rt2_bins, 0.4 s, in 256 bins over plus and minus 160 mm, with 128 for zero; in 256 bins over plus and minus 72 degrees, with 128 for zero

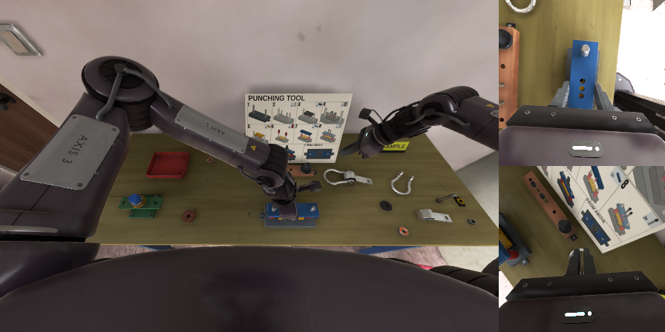R 509 -357 154, 22 35 -91, 85 -53 0, 7. L 312 -152 88, 0 -38 -93, -100 1 0, 46. Base. Head 0 57. Camera 126 -4 652, 54 0 -84, 0 -100 0

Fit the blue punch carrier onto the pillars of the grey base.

0 128 128 128 128 128 128 236 128 129 123 128 128 128 171 128 128 128 128 128
